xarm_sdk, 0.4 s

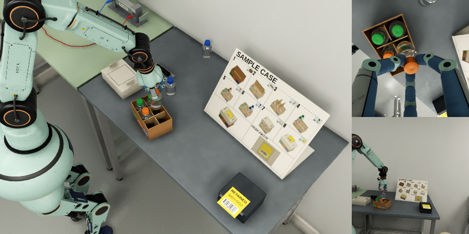R 418 -156 175, 19 1 -98, 52 -85 9, 20, tips 0 -17 146, 15 9 146, -17 10 146. Base. Camera -41 -926 1217, 35 48 -80, 80 -60 -1
arm.set_servo_cartesian([418.2, -156.1, 175.0, 174.6, -9.4, 32.6])
arm.set_gripper_position(117)
arm.move_thumb(0.0, -17.1, 146.1)
arm.move_index(14.9, 8.7, 145.7)
arm.move_middle(-16.6, 9.6, 146.3)
base.move(0.0, 0.0, 0.0)

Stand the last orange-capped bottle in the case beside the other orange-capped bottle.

arm.set_servo_cartesian([417.0, -156.4, 148.3, 173.3, -9.9, 32.8])
arm.set_gripper_position(28)
arm.move_thumb(0.0, -0.6, 137.4)
arm.move_index(-5.1, -1.4, 134.7)
arm.move_middle(5.2, -3.6, 132.5)
base.move(-0.1, 0.0, 0.0)
